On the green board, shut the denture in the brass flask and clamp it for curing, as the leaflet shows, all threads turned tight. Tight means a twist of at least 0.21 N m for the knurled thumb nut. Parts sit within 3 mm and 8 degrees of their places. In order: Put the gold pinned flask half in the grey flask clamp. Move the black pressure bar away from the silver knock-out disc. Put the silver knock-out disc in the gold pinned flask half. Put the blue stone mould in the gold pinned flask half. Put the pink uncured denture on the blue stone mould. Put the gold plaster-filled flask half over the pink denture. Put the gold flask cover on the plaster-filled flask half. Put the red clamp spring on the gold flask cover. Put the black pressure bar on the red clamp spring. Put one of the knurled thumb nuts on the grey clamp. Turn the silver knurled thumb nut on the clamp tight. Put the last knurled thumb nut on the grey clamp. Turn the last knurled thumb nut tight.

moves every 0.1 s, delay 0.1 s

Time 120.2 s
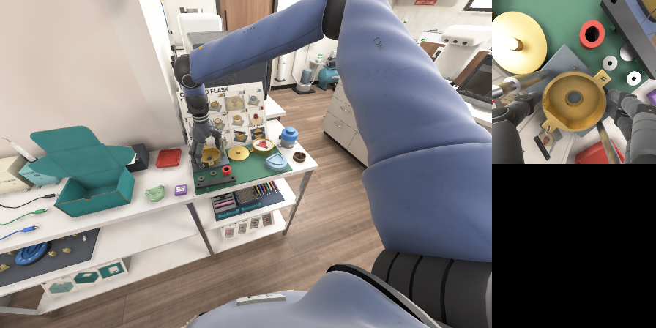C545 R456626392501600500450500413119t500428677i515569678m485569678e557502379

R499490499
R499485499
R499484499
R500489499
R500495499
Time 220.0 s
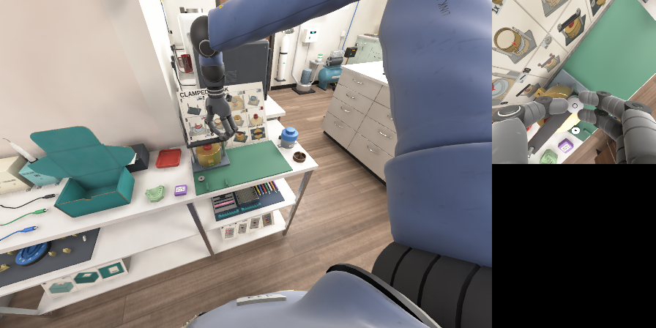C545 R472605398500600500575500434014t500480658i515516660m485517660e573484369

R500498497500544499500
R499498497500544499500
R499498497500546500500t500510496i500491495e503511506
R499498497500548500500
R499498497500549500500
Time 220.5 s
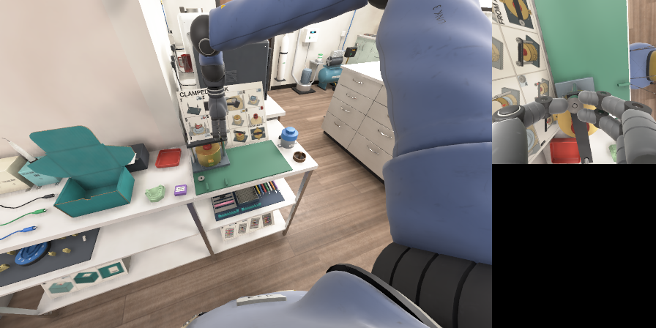C545 R473604398500600500499500400014t500480658i515516660m485516660e574487370

R499498497500550500500e502513506
R498498498500549500500
R498498498500549500500
R498498498500549500500e501511505
R498498498500549500500
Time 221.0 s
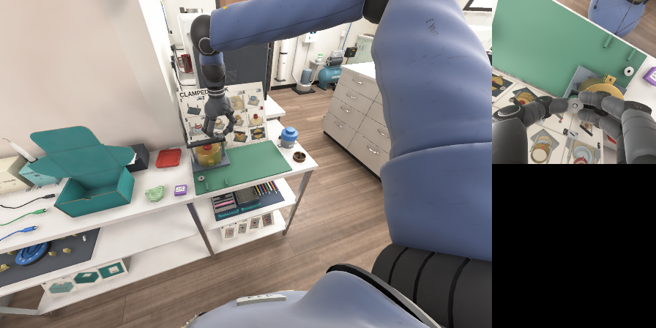C545 R473605398500600500414500449014t500480658i515516660m485516660e576495374

R498497498500550500500
R498497499500549500500e502510504
R498498499500549500500
R498498499500548500500e499497499
R498497499500547501500e499493497
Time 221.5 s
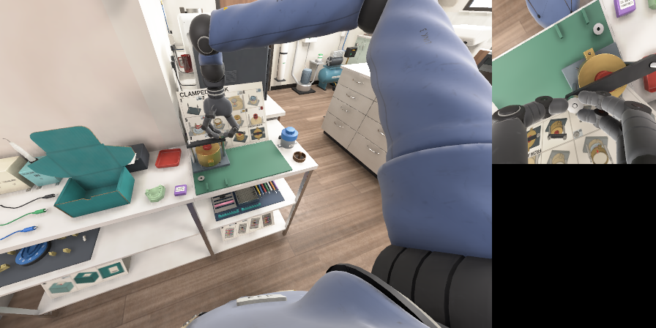C545 R473604398501600500404501529014t500480658i515516660m485516660e577499376

R498497499501546500500
R498497500500547500500e504508503
R498497500500538501500
R499497500501518501500
R499497500501504500500t500510496m500490493
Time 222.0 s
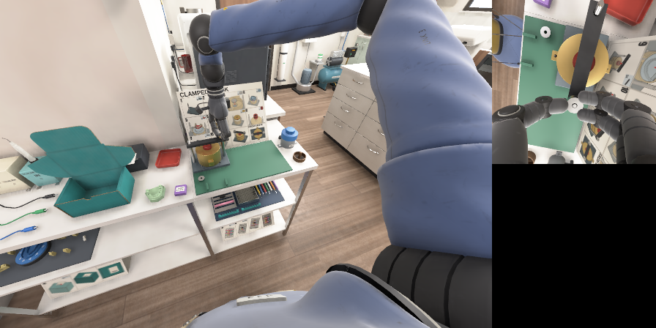C545 R472604397500600499458501591014t500479658i515515660m485516660e577499376

hold
hold
Rt500505498i500495497m500495497e501498499
R499497500500498500500t500501500i500500501m500500501e500492497
R499497500500496500500t500499500i500502500m500502500e499493497
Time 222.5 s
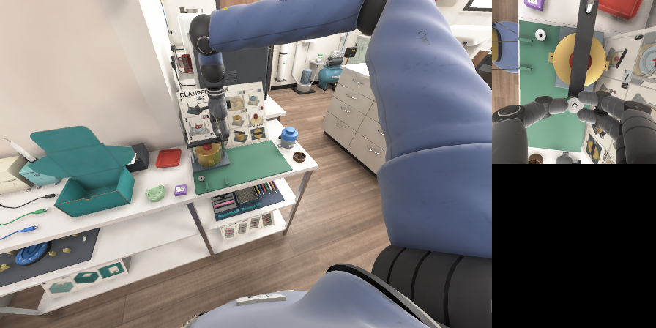C545 R472605397500600500461500592014t500479658i515516660m485516660e576498375

R499498500501495500500t500497500i500503500m500503500
R499499499500492500500t500496500i500504499m500504499
R499498499500487500500t500495500i500508499m500507499
R499499499500473500500t500495501i500506500m500506500
R499499498500460500500t500498500m500504500e499492497
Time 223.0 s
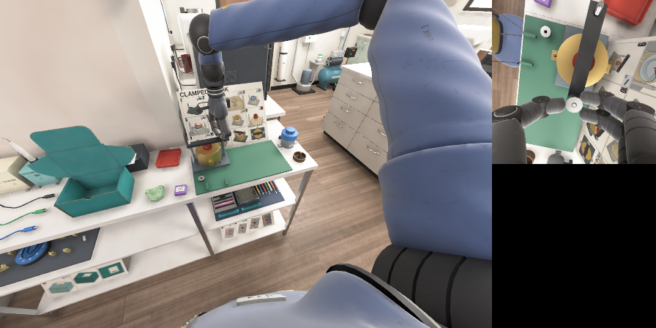C545 R472604398500600500450500586024t500474659i515520660m485521660e576496375

R499498498500453500500t500501499
R499497498500452500500t500502499e498490496
R500499499500452500500
R499499499500452500500e498491496
R499499499500453500500
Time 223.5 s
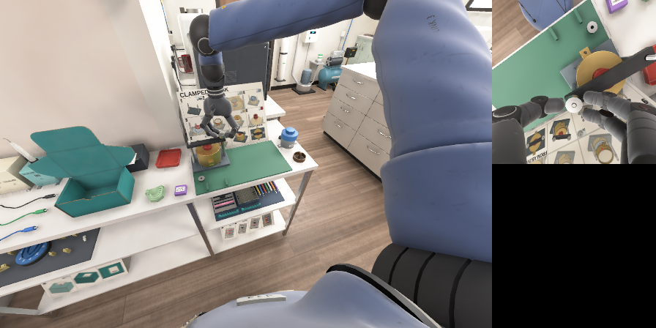C545 R473604398500600500402500521028t500474658i515524660m485525660e575491373

R499498498500453500500e497490495
R500498498500452500500
R499498499500452500500e496490495
R499499499500452500500
R499499499500451500500e495489494
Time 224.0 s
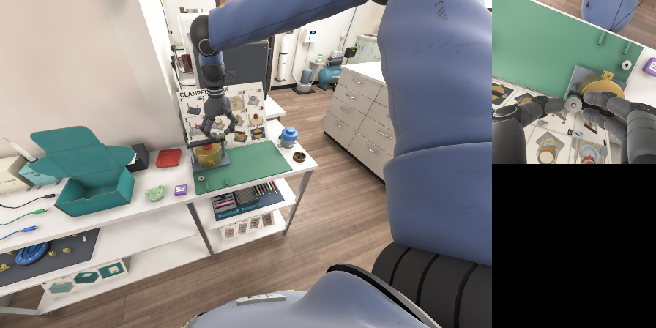C545 R472604398500600500423500436028t500474658i515524660m485525660e573485370

R499499498500450500500
R499498499500450500500e495488494
R500497499500451500500
R500498499500450500500e494488493
R499499499501450500500
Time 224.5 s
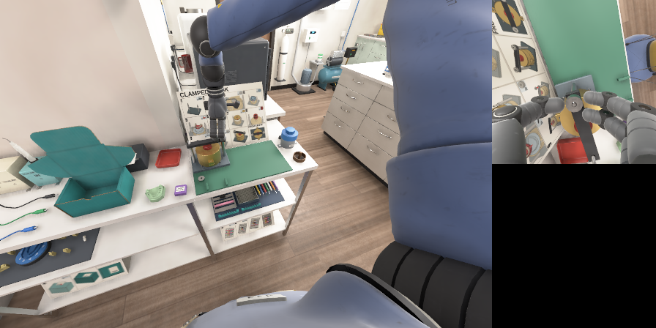C545 R472604398500600499505499400028t500474658i515524660m485525660e570478366

R499498499501450500500e493488493
R499499498500450500500
R499498498500450500500e492488492
R500499499500450500500
R500498499500450500500e491487491
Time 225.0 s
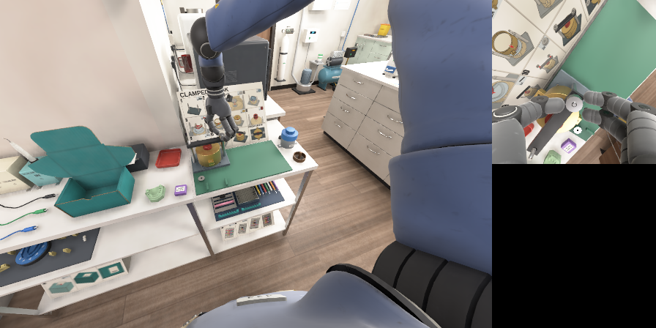C545 R472604398501600500589500454028t500474658i515524660m485525660e565469360

R499499498500450500500
R499498498500450500500
R499498499500450500500e490488491
R500499499500450500500
R499499498500450500500e488487490
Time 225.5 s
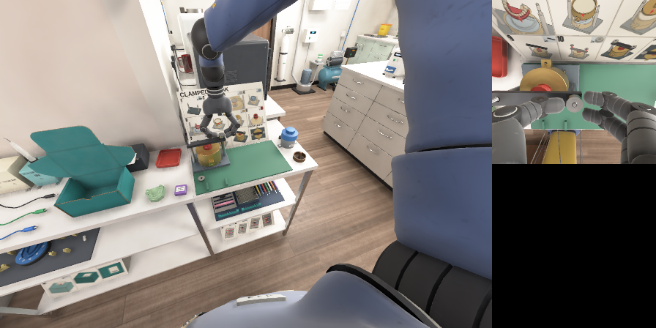C545 R473604398500600500593500536028t500474658i515524660m485525660e561463356

R499499499500450500500
R499498499500451500500
R500498499500451500500e487489489
R500498499500461500500
R499498499500481500500
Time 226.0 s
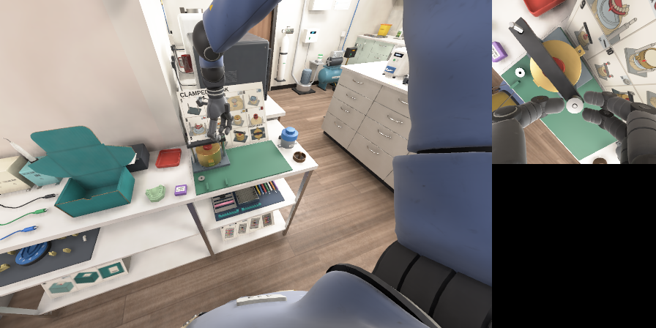C545 R473604398500600500526500597028t500474658i515524660m485525660e553455349

hold
hold
hold
R500499498500501500500t500505500i500495500m500495500e504505505
R500499498500502500500e507508508
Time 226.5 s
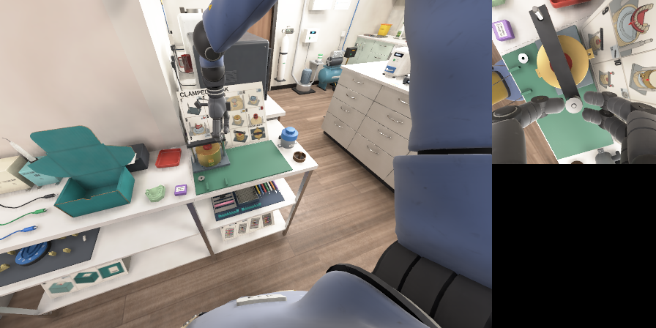C545 R473604398500600500509500600028t500474658i515524660m485525660e553454348

R500499499500503500500i500495500m500495500e509510510
R500499499500503500500t500498500i500495500m500495500e509511510
R500499499500504500500i500495500m500495500e508511510
R500500499500505500500i500499500m500499500e509512511
R499500498500510500500t500505498i500498498m500498498e512516515
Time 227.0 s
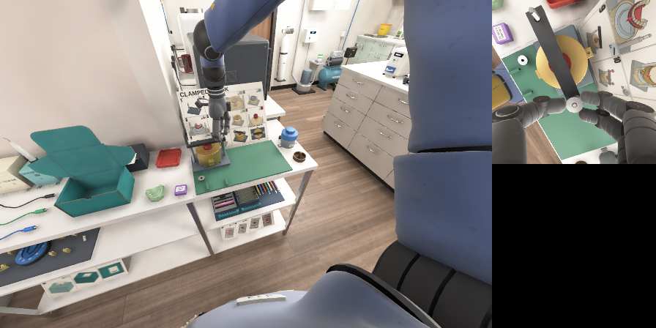C545 R473604398500600500515500599020t500475658i515518660m485518660e557458352

R500500498500518500500t500510496i500495497m500495497e517524520
R500499499501530500500t500513494i500491495m500491495e526539529
R500499499501541499500t500510495e523538526
R500499499500547500500t500511495i500490495m500490496
R499498499500549500500i500491496
